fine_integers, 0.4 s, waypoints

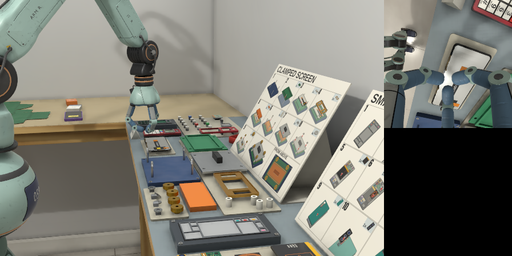R 379 261 48, 1 0 -100, 98 -18 1, 14, tips 0 -15 133, 13 7 133, -13 8 133. Base. Camera 250 -1191 410, 18 95 -24, 98 -19 -1
37907,26071,4850,24059,20031,113,1411,0,-1477,13304,1305,742,13287,-1343,752,13277,0,0,0

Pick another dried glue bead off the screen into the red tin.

37507,26166,1517,24312,19994,-56,1425,0,-1470,13304,1400,721,13294,-1350,764,13271,2,-9,0
